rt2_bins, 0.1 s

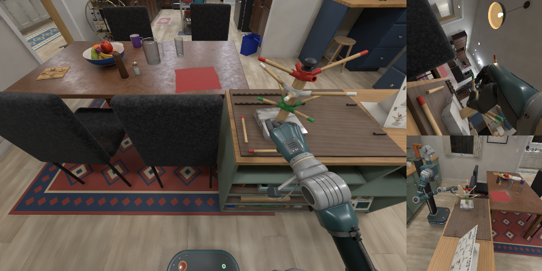R 472 -231 144, 84 -10 -53, 50 50 70, 12, tips 18 28 106, 17 66 108, 7 43 74, -10 40 66, -21 39 59. Base. Head 0 50. Camera 127 -4 535, 64 0 -77, 0 -100 0

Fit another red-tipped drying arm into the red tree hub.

0 129 124 120 122 147 110 224 128 128 128 128 128 128 128 128 128 128 128 128 128 128 128 128 128 128 128 128
